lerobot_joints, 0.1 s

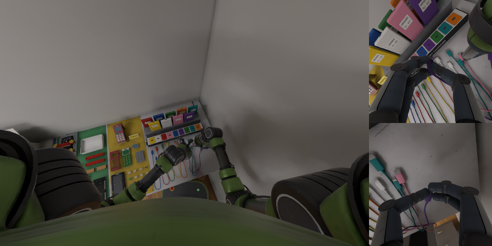R joints -14 -8 95 30 -80 100, 399 -106 43, 1 -16 -99, 0 -99 16, 0, tips 0 -9 129, 12 5 129, -12 10 131. L joints -42 -22 115 7 -60 86, 392 28 136, 71 11 -69, -34 -81 -47, 0, tips 0 5 142, 12 -9 146, -12 6 142. Torso joints 816. Base. Head 3 62. Camera 95 3 953, 47 2 -88, 5 -100 0
{"right_j1.pos": -14.2, "right_j2.pos": -7.6, "right_j3.pos": 94.5, "right_j4.pos": 30.3, "right_j5.pos": -80.0, "right_j6.pos": 100.3, "right_grip.pos": 0, "right_thumb_x.pos": 0.0, "right_thumb_y.pos": -9.3, "right_thumb_z.pos": 128.7, "right_index_x.pos": 11.5, "right_index_y.pos": 4.5, "right_index_z.pos": 128.6, "right_middle_x.pos": -11.5, "right_middle_y.pos": 10.0, "right_middle_z.pos": 131.1, "left_j1.pos": -42.1, "left_j2.pos": -22.0, "left_j3.pos": 114.8, "left_j4.pos": 7.1, "left_j5.pos": -60.3, "left_j6.pos": 85.6, "left_grip.pos": 0, "left_thumb_x.pos": 0.0, "left_thumb_y.pos": 5.0, "left_thumb_z.pos": 141.7, "left_index_x.pos": 11.5, "left_index_y.pos": -9.3, "left_index_z.pos": 146.0, "left_middle_x.pos": -11.5, "left_middle_y.pos": 6.2, "left_middle_z.pos": 141.8, "t1.pos": 815.8, "forward.pos": 0.0, "left.pos": 0.0, "turn_left.pos": 0.0, "pan.pos": 2.8, "tilt.pos": 61.9}

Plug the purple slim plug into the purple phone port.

{"right_j1.pos": -16.1, "right_j2.pos": -8.0, "right_j3.pos": 94.8, "right_j4.pos": 30.4, "right_j5.pos": -78.9, "right_j6.pos": 101.9, "right_grip.pos": 0, "right_thumb_x.pos": 0.0, "right_thumb_y.pos": -5.9, "right_thumb_z.pos": 126.7, "right_index_x.pos": 11.5, "right_index_y.pos": 4.9, "right_index_z.pos": 128.5, "right_middle_x.pos": -11.5, "right_middle_y.pos": 4.6, "right_middle_z.pos": 128.4, "left_j1.pos": -32.6, "left_j2.pos": -13.1, "left_j3.pos": 112.9, "left_j4.pos": 15.7, "left_j5.pos": -76.4, "left_j6.pos": 84.7, "left_grip.pos": 0, "left_thumb_x.pos": 0.0, "left_thumb_y.pos": -24.7, "left_thumb_z.pos": 119.7, "left_index_x.pos": 11.5, "left_index_y.pos": 20.7, "left_index_z.pos": 128.3, "left_middle_x.pos": -11.5, "left_middle_y.pos": 24.7, "left_middle_z.pos": 128.4, "t1.pos": 815.8, "forward.pos": 0.0, "left.pos": 0.0, "turn_left.pos": 0.0, "pan.pos": 2.7, "tilt.pos": 61.8}
